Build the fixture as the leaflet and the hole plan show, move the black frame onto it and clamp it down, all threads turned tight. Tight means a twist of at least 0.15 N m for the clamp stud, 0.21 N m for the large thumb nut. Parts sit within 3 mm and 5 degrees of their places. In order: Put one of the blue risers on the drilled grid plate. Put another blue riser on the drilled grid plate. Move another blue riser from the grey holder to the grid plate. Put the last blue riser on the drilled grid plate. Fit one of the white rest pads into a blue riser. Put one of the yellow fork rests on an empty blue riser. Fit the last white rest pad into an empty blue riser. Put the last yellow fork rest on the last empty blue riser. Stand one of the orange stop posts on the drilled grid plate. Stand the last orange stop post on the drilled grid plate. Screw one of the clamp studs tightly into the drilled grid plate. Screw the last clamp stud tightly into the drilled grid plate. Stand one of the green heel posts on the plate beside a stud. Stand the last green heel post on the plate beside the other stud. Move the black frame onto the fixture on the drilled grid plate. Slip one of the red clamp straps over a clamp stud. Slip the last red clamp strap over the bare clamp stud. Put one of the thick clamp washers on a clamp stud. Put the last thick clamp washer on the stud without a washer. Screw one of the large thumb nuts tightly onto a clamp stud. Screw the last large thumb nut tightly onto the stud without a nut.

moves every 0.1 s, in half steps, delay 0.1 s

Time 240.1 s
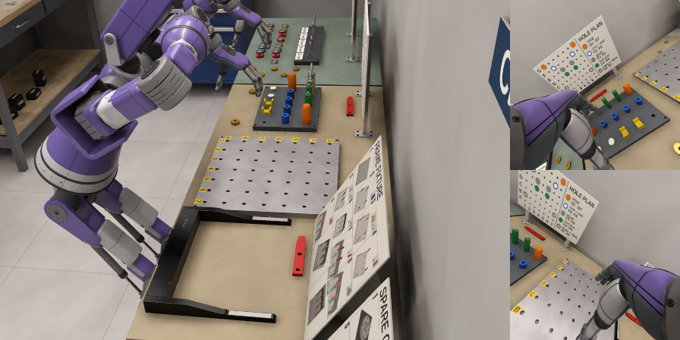C534 R476676608500600500599500485096t515488623i521606624m504606625r487607622e439637537 L484683709500600500401500515096t515512623i521394624m504394625r487393622e414680749

hold
R500494500 L500494500
R498482501e510502501 L498482501e502486499
R498466501499500498500e515496502 L498466501499500498500e500472500
R500454500e512484504 L500454500e498458501
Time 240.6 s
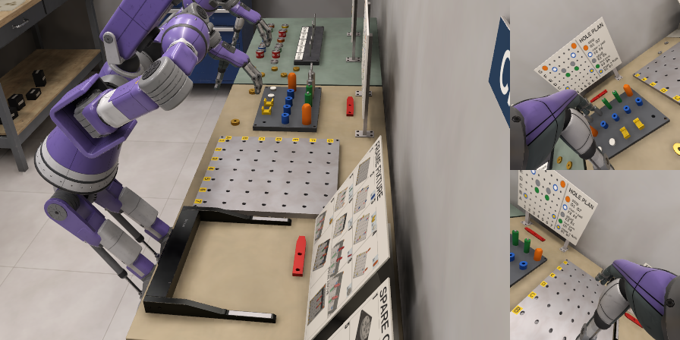C534 R476673608500600500599500485096t515488623i521606624m504606625r487607622e440637538 L484679709500600500401500515096t515512623i521394624m504394625r487393622e415679749

R500444500e506474506 L499446498e498446501
R498448501500500500500e500470504 L497448499e496446500
R497458499e497470502 L498456501e494454501
R498464501e497472502 L500464500e494460501
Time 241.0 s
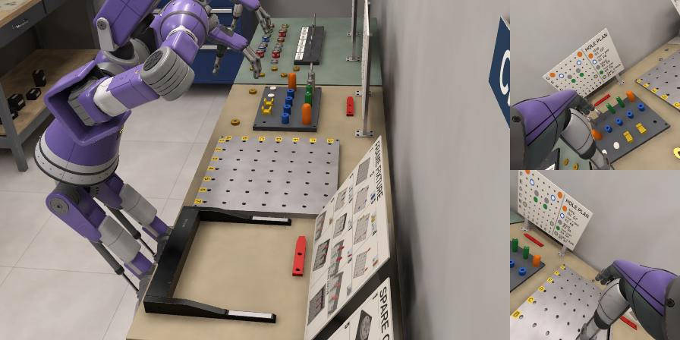C534 R476662608501600500599499485096t515488623i521606624m504606625r487607622e441632539 L484668709501600500401501515096t515512623i521394624m504394625r487393622e414668749

R500466500e497470502 L500464500501500497500e493462500
R500462500499500498500e494466501 L500462500e489456502
R500460500e491464501 L500460500e488448503
R500462500e491468501 L500464500e488448503
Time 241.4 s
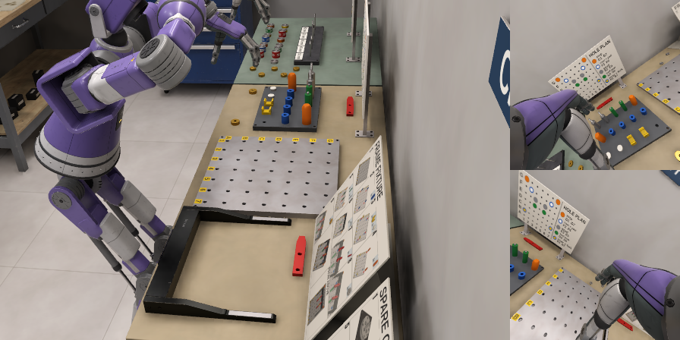C534 R476653608502600500599498485096t515488623i521606624m504606625r487607622e440625539 L484660709502600500401502515096t515512623i521394624m504394625r487393622e412659750

R500470500e491474501 L500470500e487454501
R502474499501500502500e491476501 L502472499e487452501
R504484500e491484501 L503482501499500503500e487456501
R504500500501500502500e496494500 L503498501e491472501
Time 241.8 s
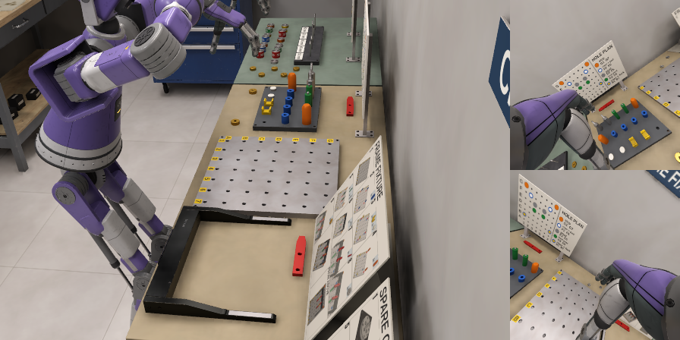C534 R476646608501600500599499485096t515488623i521606624m504606625r487607622e438619540 L484653709501600500401501515096t515512623i521394624m504394625r487393622e409648750

Re498502501 L502504499501500502500e493492500
L502504499
R500500500500500500500
hold
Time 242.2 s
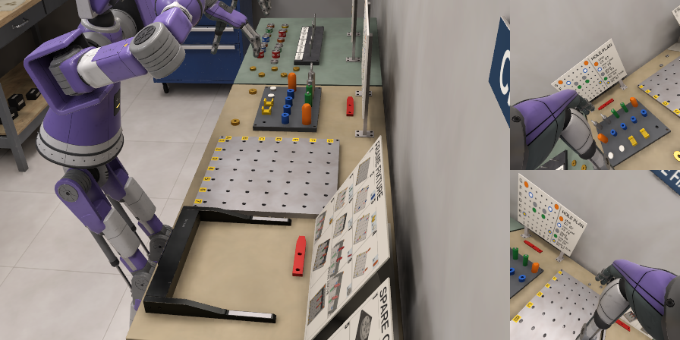C534 R476647608500600500599500485096t515488623i521606624m504606625r487607622e438618540 L484654709500600500401500515096t515512623i521394624m504394625r487393622e408643750

hold
R497498502503500501500
R494502506507500503500
R491508512514500508500
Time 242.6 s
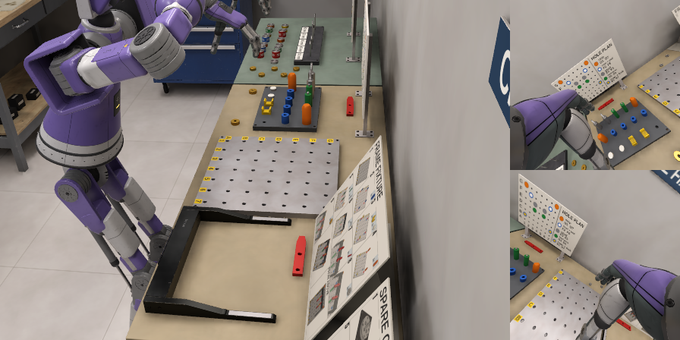C534 R476647609499600502599501485096t515488623i521606624m504606625r487607622e438618540 L484654709500600500401500515096t515512623i521394624m504394625r487393622e408643750

R486512520522500512500e498512489
R481514526529500517500e498516489
R473514533538502524500e498528482
R467512539544504529500e498532482
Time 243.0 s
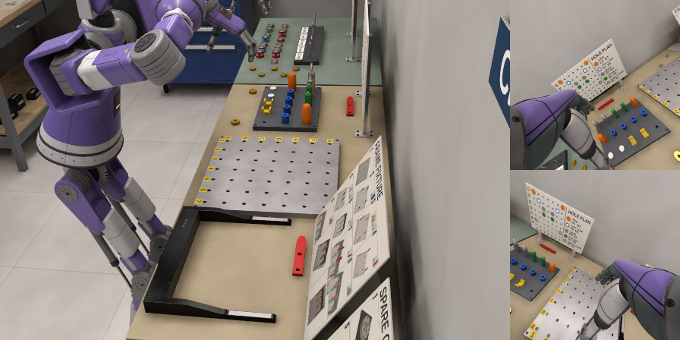C534 R472650614488597520598514486096t515488623i521606624m504606625r487607622e438621538 L484654709500600500401500515096t515512623i521394624m504394625r487393622e408644750

R462506545551508534500e496536479
R457496548558510542500e494544475
R454482547563512548500e492546475
R456464543568518557500e487548471
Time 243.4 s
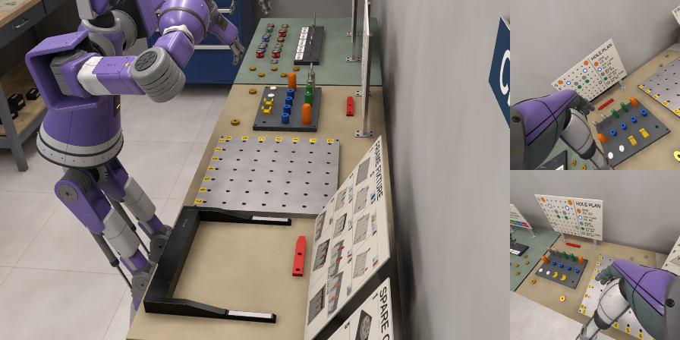C534 R462650625466575556589546493096t515488623i521606624m504606625r487607622e437630533 L484654709500600500401500515096t515512623i521394624m504394625r487393622e408644750

R457448538573522566500e483556468
R466430525574524572500e478560469
R478412511578526581500e472560466
R496402490579528590500e467560466
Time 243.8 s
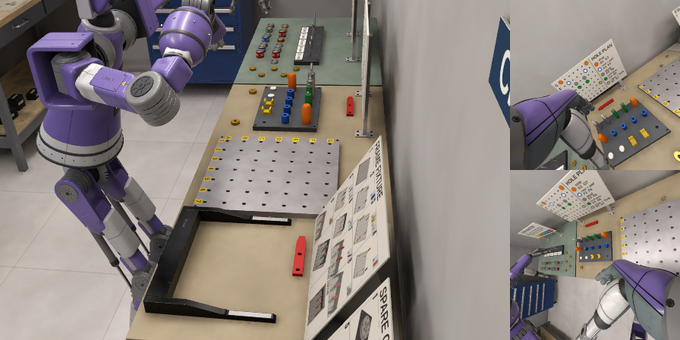C534 R453634634456513589555582516096t515488623i521606624m504606625r487607622e434641527 L484654709500600500401500515096t515512623i521394624m504394625r487393622e408644750

R520396467578528600500e463562466
R543394441580528608500e456560466
R565408418581526612500e450558468
R585428394582524619500
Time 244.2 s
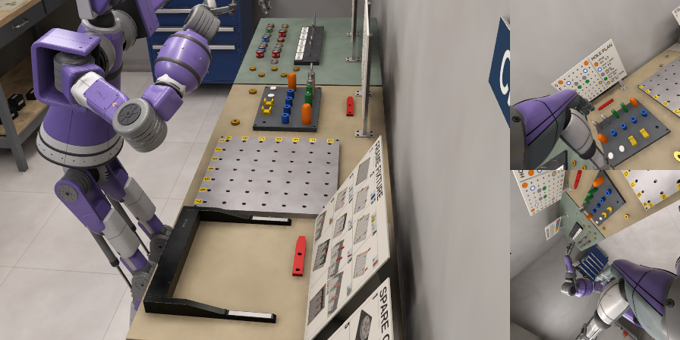C534 R461609625496439579497580561096t515488623i521606624m504606625r487607622e426653519 L484654709500600500401500515096t515512623i521394624m504394625r487393622e408644750

R600456373584522622500
R609492356586520625500
R607530350586518625500
R603566346591518625500
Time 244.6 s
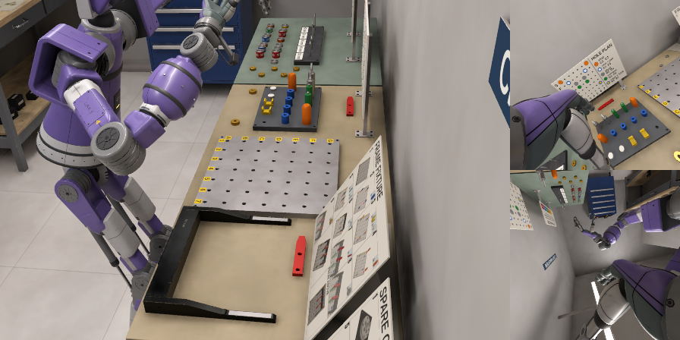C534 R485602595571436531465507593096t515488623i521606624m504606625r487607622e413663513 L484654709500600500401500515096t515512623i521394624m504394625r487393622e408644750

R590600351591520622500
R570624366590522616500e447522486
R552642382584526610500e458522493
R529652405575528604500e468522498
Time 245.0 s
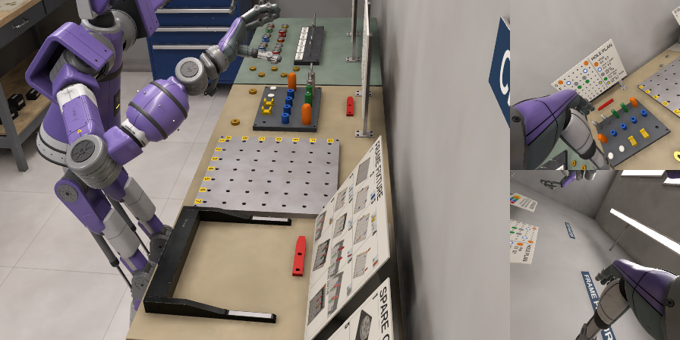C534 R504628563599511498509432573096t515488623i521606624m504606625r487607622e400668508 L484654709500600500401500515096t515512623i521394624m504394625r487393622e408644750

R503652425565528599500e477520500
R478650441557526594500e478520502
R454634451546522587500e478520502
R435602448532514574500e473520502
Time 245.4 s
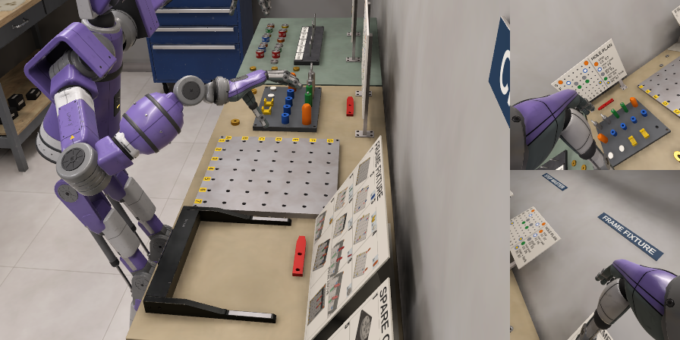C534 R502663548566575502571437531096t515488623i521606624m504606625r487607622e394672508 L484654709500600500401500515096t515512623i521394624m504394625r487393622e408644750

R431562444514506553500e471520502
R435526444501500532500e471516502
R439512446497496523500e471514502
R441506449495494519500e473510502
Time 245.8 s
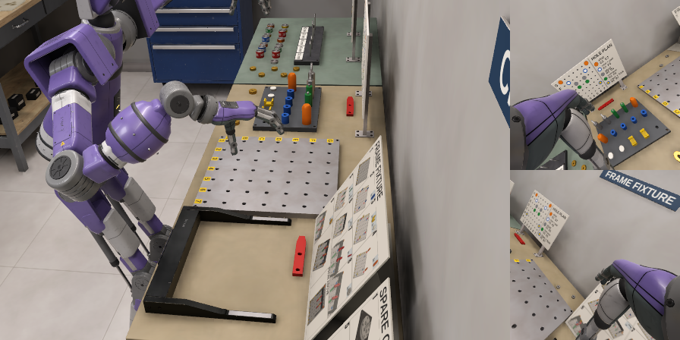C534 R486676536536593509590463523096t515488623i521606624m504606625r487607622e387677508 L484654709500600500401500515096t515512623i521394624m504394625r487393622e408644750

R441504454495492515500e473508502
R443502460496490512500e472508501
R440502464496488512500e475506501
R445500468495488510500e478502499
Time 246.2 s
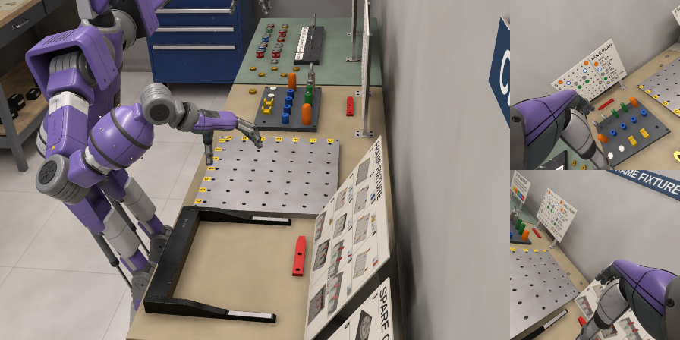C534 R473677527525596509592474530096t515488623i521606624m504606625r487607622e380679509 L484654709500600500401500515096t515512623i521394624m504394625r487393622e408644750

R451498474496490509500e478500499
R453498477497490507500
R457494479496490505500
R465498484497490507500
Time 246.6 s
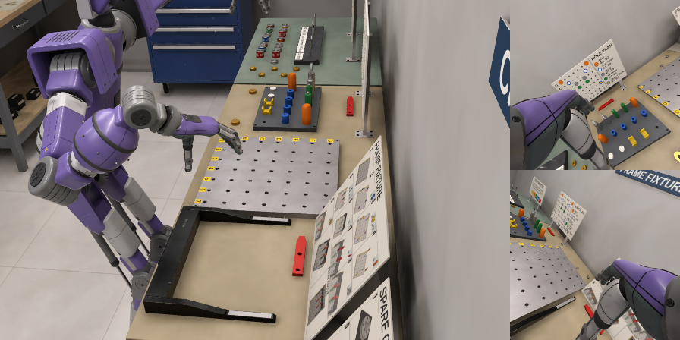C534 R462677521519598508590479538096t515488623i521606624m504606625r487607622e375680509 L484654709500600500401500515096t515512623i521394624m504394625r487393622e408644750

R471498487498492504500
R478498490499494503500
R482498494499496503500
R490500495
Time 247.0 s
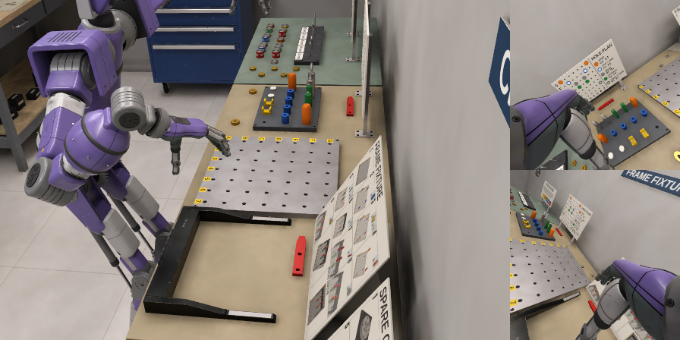C534 R456676519516598508588482543096t515488623i521606624m504606625r487607622e373681509 L484654709500600500401500515096t515512623i521394624m504394625r487393622e408644750

R496500498
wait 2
B501499500
B506494500
B514486500
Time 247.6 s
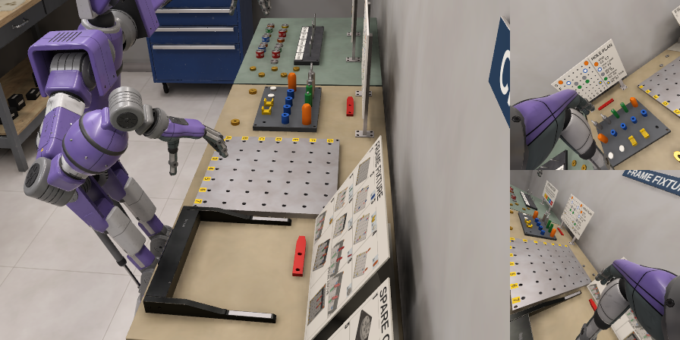C534 R455676519516598508588483543096t515488623i521606624m504606625r487607622e372681509 L484654709500600500401500515096t515512623i521394624m504394625r487393622e408643750

R504502495 B521478500
B527472500
B530469500
B530469500
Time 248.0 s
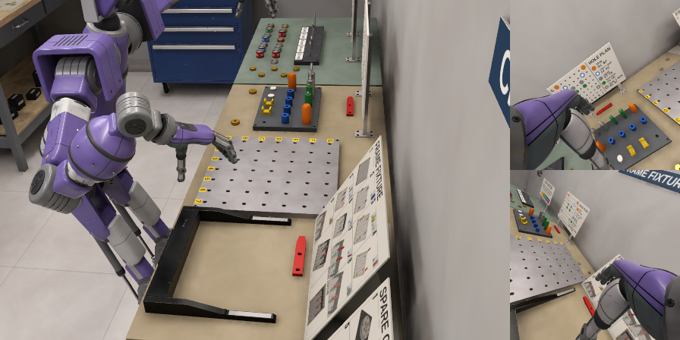C534 R462676509516598508588483543096t515488623i521606624m504606625r487607622e379681499 L491654699500600500401500515096t515512623i521394624m504394625r487393622e415644740

B527472500
B524476500
B517482500
B510490500
